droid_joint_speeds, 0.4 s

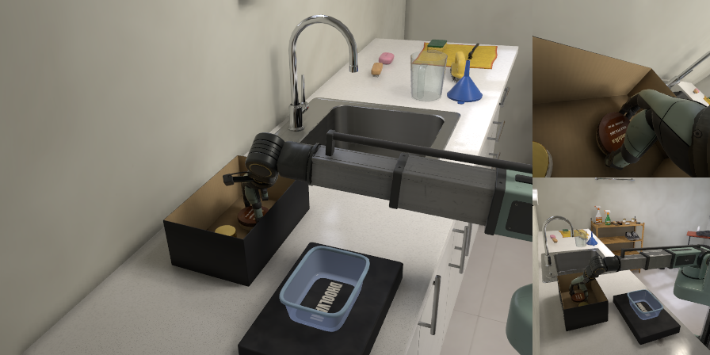R joints -50 94 147 136 -31 -73 58, 598 531 28, 0 0 -100, 100 -8 0, 72, tips 15 3 124, 24 91 125, 6 90 125, -10 40 60. Torso joints 579. Camera -464 793 728, 84 -24 -49, -31 -95 -7

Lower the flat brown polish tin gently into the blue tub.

[0.00, 0.04, 0.001, 0.001, 0.01, -0.03, -0.02, 0.40, 0.000, 0.000, 0.000, 0.000, 0.000, 0.000, 0.000, 0.000, 0.000, 0.000, 0.003, -0.006, 0.000]
